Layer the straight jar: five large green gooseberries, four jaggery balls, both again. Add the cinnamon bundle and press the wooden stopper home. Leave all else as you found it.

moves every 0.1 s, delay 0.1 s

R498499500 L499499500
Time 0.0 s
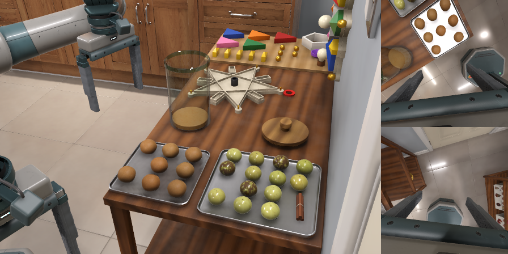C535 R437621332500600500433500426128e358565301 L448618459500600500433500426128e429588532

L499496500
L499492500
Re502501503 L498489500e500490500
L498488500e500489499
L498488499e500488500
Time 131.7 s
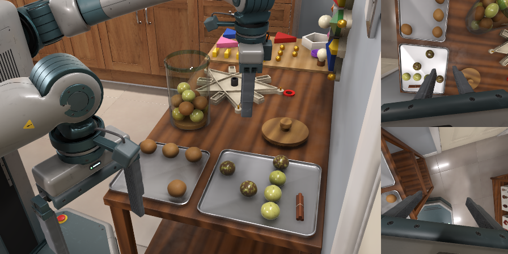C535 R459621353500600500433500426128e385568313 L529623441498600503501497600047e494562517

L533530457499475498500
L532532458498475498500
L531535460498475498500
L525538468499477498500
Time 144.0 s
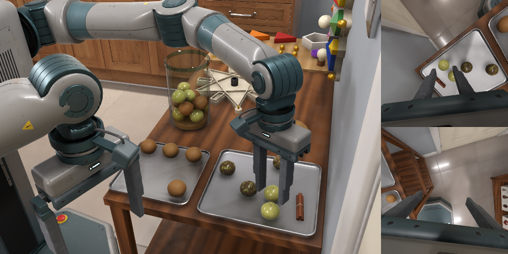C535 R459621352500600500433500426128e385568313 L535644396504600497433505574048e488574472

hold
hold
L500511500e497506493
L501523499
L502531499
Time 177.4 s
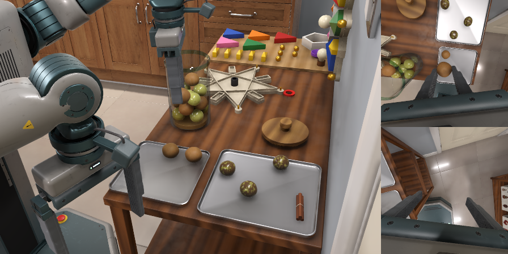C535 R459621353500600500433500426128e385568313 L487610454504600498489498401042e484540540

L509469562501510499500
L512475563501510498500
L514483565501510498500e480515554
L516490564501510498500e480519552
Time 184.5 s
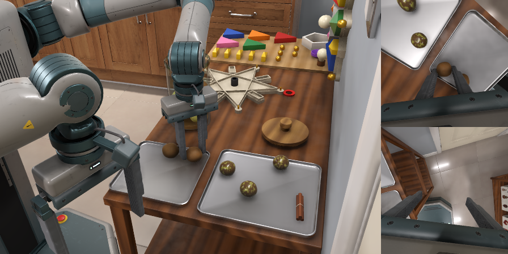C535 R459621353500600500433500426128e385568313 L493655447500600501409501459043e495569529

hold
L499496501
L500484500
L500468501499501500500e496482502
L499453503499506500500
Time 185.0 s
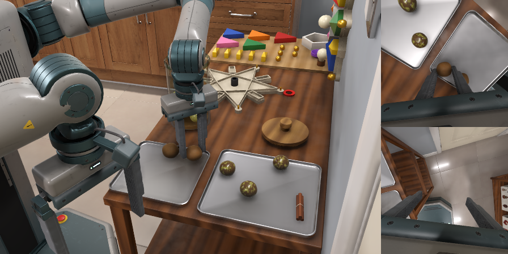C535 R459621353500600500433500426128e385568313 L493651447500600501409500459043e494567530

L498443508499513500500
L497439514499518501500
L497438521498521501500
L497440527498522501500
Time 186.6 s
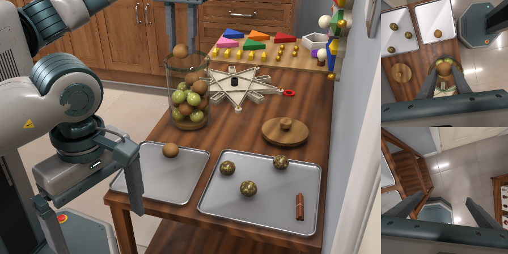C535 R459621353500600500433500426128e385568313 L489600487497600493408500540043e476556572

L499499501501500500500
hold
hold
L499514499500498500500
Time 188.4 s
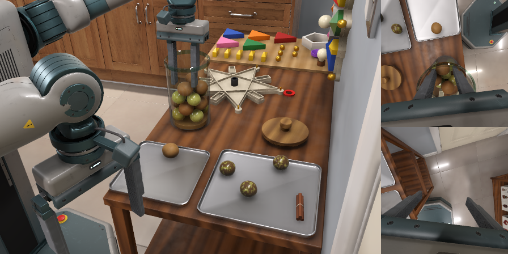C535 R459621353500600500433500426128e385568313 L489625486497600494407500536048e477565574

L500449503
L499442501499501499500
L496447485501508499500e506471478
L491460466501516499500
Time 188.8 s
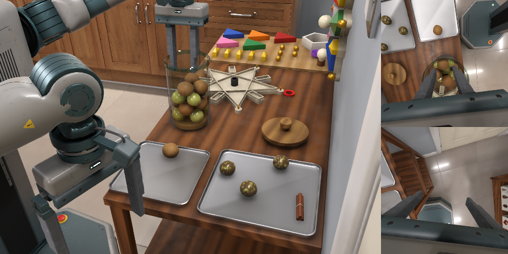C535 R459621353500600500433500426128e385568313 L489609487498600493407501536048e476559573

L488484449502522498500
L486508443502524498500
L487531447502525498500
L488546454501526498504e524512454
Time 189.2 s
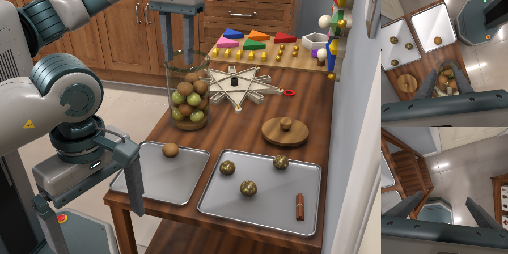C535 R459621353500600500433500426128e385568313 L486605472499600496418501557048e484554556

L489555461501526499500e522519459
L490559465501526499500e521525462
L490561468501526499500e519527463
L491562471501525499500
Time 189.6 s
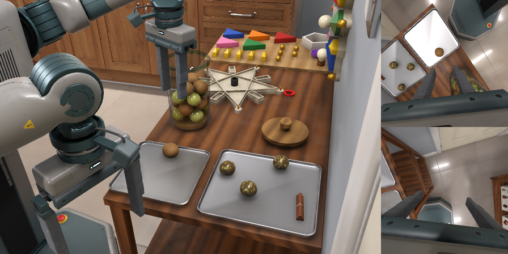C535 R459621353500600500433500426128e385568313 L482622459499600498437501578052e490560543

L493557477501523499500
L495549484501519499500
L497532492500513499500
hold
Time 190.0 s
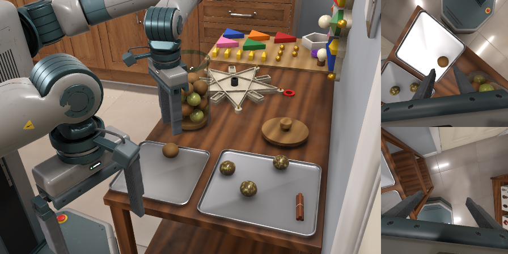C535 R459621353500600500433500426128e385568313 L480641452500600500458500591052e494569535

L499505500
hold
hold
hold
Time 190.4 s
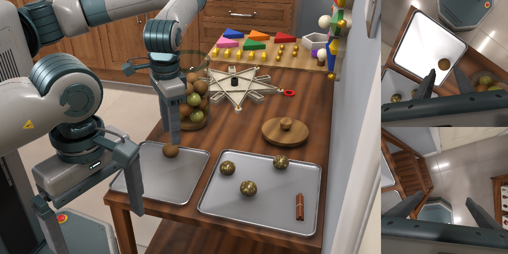C535 R459621353500600500433500426128e385568313 L480643451500600500462500593052e494570535

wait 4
L499512501
L499524500
L498532500501500500500
L499530500
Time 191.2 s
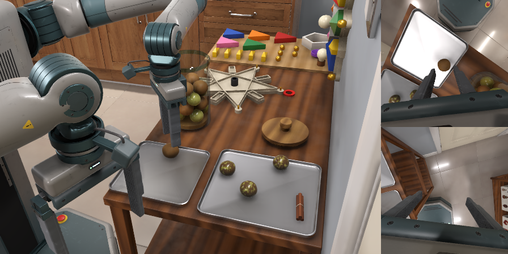C535 R459621353500600500433500426128e385568313 L480648451500600500462500592052e495574534

L499520500
hold
hold
L499500500500500500497
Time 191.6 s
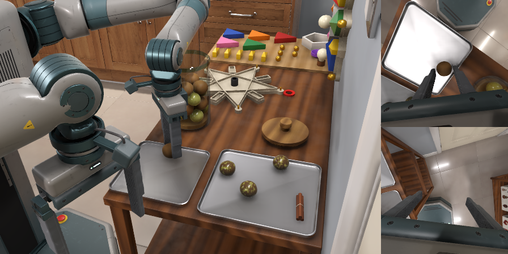C535 R459621353500600500433500426128e385568313 L480654451500600501462499592052e495577534

hold
L499500500500500500497
hold
L499499501500500500497
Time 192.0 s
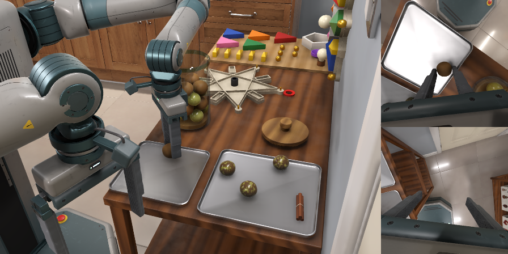C535 R459621353500600500433500426128e385568313 L480655451500600501462499592045e495577533

hold
L499499501500500500497
hold
L499496500
L499483500e499488500
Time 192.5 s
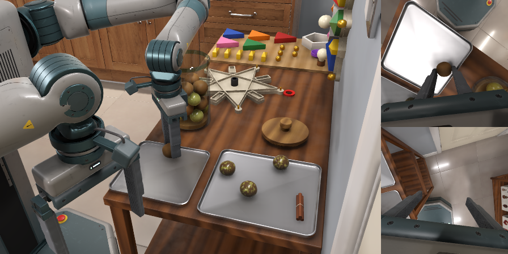C535 R459621353500600500433500426128e385568313 L480655451500600501462499593042e495577534

L499467501499501500500
L500450503500506500500
L501440508500512501500
L502435514500517501500
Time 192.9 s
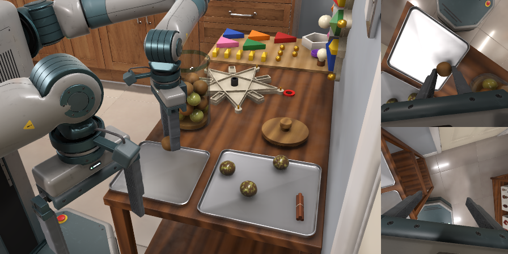C535 R459621353500600500433500426128e385568313 L480644452500600500465500594042e494569535

L504434521500519502500e489471520
L505435525501520502500e488471523
L505436528501521502500
L505438531501521502500
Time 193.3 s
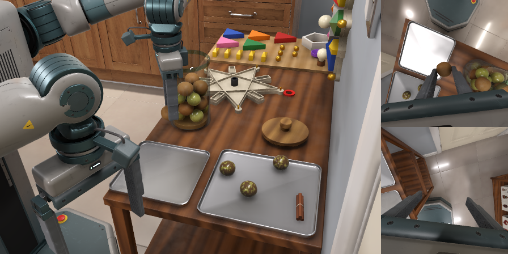C535 R459621353500600500433500426128e385568313 L482623458498600501485499599042e490560543

L505441536500521502500
L505449544500520502500
L505459553500520502500
L504473561500520502500e480505546
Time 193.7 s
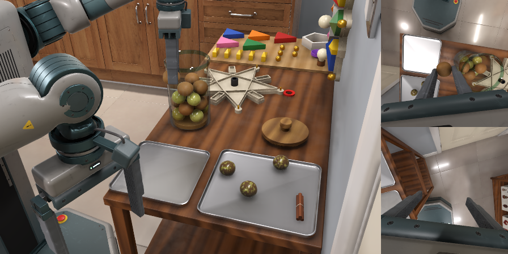C535 R459621353500600500433500426128e385568313 L484605470496600501509499600042e485556554

L503485564500520502500e478511550
L501494559500518502500e478511545
L500498549501515502500e479505538
L499499531e485500524
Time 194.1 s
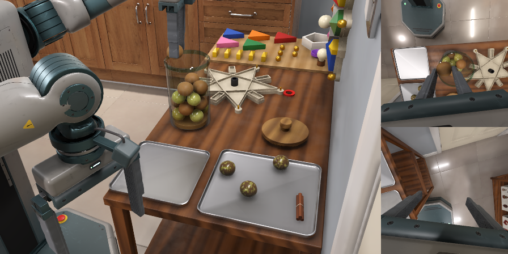C535 R459621353500600500433500426128e385568313 L486600489494600502530500595042e478559570

L499499516
hold
hold
hold
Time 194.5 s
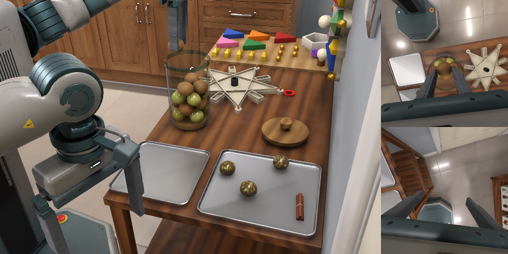C535 R459621353500600500433500426128e385568313 L486600495494600503535500594042e476559573

hold
L498514500
L497529500499501500500
L496546500
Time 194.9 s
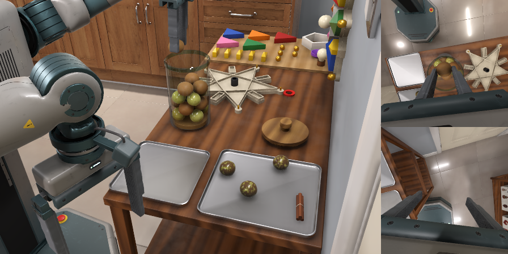C535 R459621353500600500433500426128e385568313 L486604495493600503535499593042e476560573

L496552501
L496549501e500520506
L496540501
L497526500
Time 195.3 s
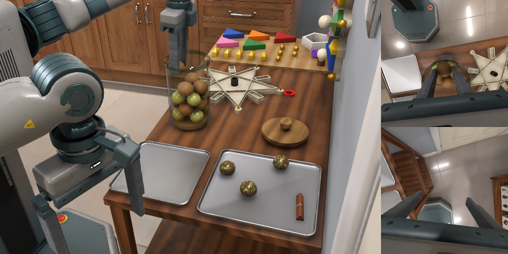C535 R459621353500600500433500426128e385568313 L485620495493600503536500593042e476567576

L498514500500499500505
L499506500
hold
hold
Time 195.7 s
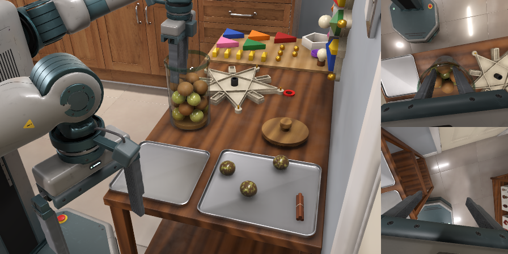C535 R459621353500600500433500426128e385568313 L485624495493600503535500594047e476569577

hold
hold
hold
hold
L498499499
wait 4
L500483500500501499500
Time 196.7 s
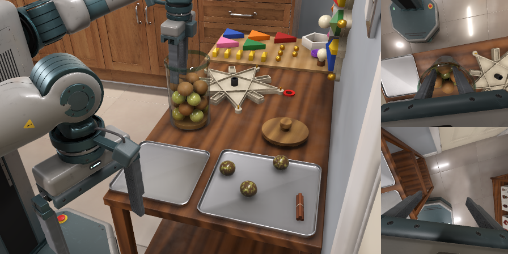C535 R459621353500600500433500426128e385568313 L485624495493600503535500594047e476569577

L501467499
L502450498
L504444496e503475487
L514448484500499498500e509473477
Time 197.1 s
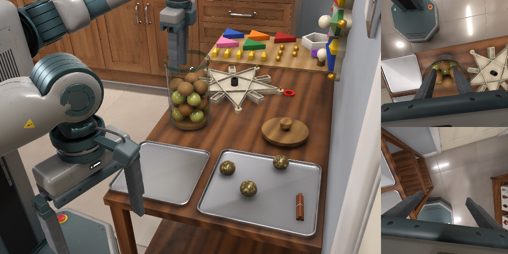C535 R459621353500600500433500426128e385568313 L486611495494600502536500593047e476564575

L525459469499498496500e515474465
L535476454499498494500e521479456
L541491447499498493500
L542504443499498493500
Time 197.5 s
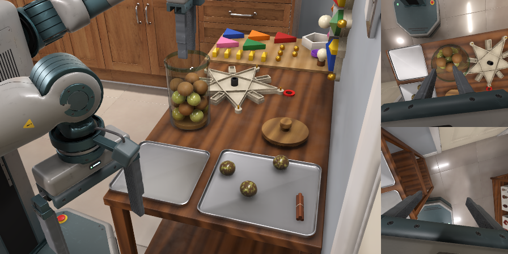C535 R459621353500600500433500426128e385568313 L495601482499600501534499594047e481556562

L542512442498498493535
L539519442498498492500e521502450
L538524443497498492500e519504450
L536527443498498492500
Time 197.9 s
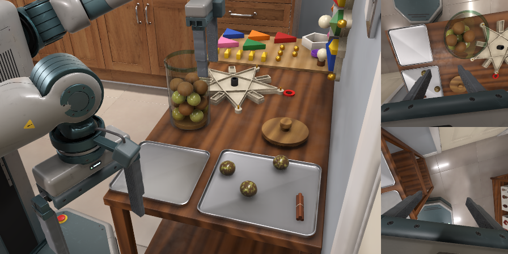C535 R459621353500600500433500426128e385568313 L508606464506600500532498595082e488556546

L535529443497498492500
L534530443497498492500
L534531443497497492500
L534531443497497492500e511514446
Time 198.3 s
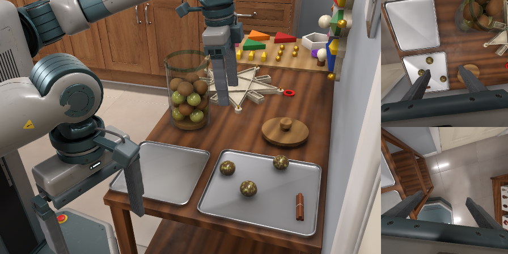C535 R459621353500600500433500426128e385568313 L519616445513599498529498596082e493559529

L534531443498498492500e508513445
L534531443498498492500
L534530443497498492500
L534530443497498492500
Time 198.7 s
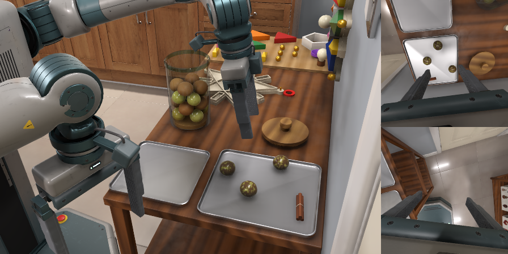C535 R459621353500600500433500426128e385568313 L530625426521598496527498596082e495563511

L534531444497498492500
L534533446497498492500
L533534449497498492500
L529534460497498492500e494523454
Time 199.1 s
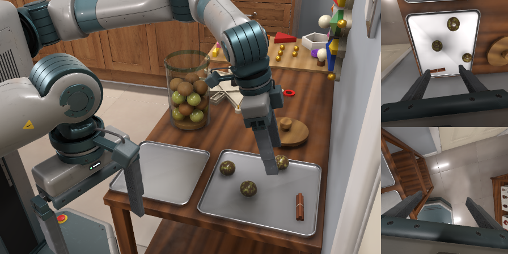C535 R459621353500600500433500426128e385568313 L541636408528596494524499597082e494571493

L524533471
L516523485498499495500
L508513494
hold
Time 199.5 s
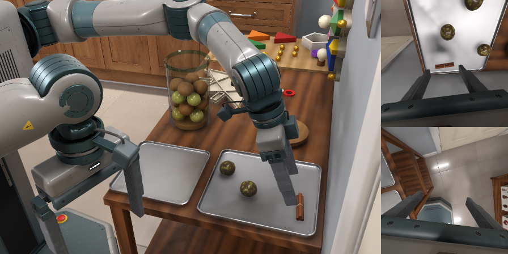C535 R459621352500600500433500426128e385568313 L547644400533594493523499597082e492576485

hold
hold
hold
hold
hold
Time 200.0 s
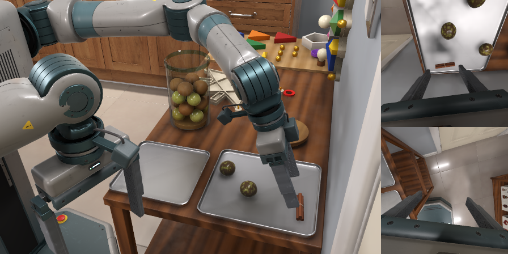C535 R459621352500600500433500426128e385568313 L547645400534594492523500597082e492576485

L500500502
hold
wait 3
L504512501500501500500
L509526500500501501500
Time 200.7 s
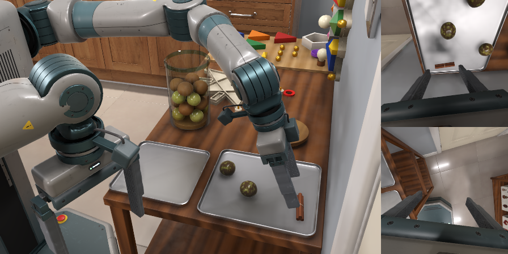C535 R459621353500600500433500426128e385568313 L548645400534594492523500597082e492576485

L512534500
L511531499
L507520500
hold
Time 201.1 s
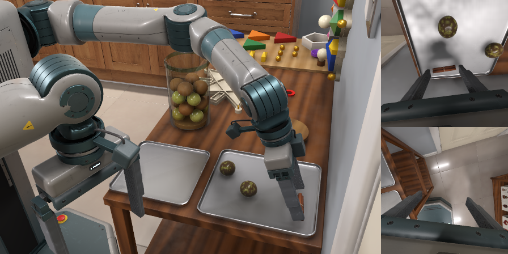C535 R459621352500600500433500426128e385568313 L551656400532594492523500597082e492583482

hold
L500500501500500499497
L499500501500500500496
L499499501500500500497
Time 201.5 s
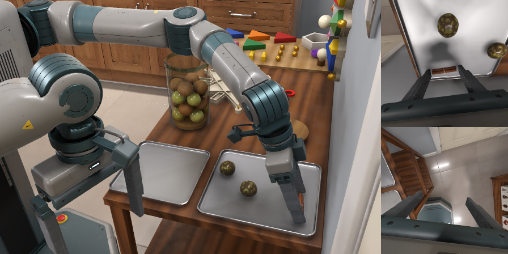C535 R459621353500600500433500426128e385568313 L552657400533594492523500597078e492584482

hold
L499498502500500500497
hold
L499499501500500500497
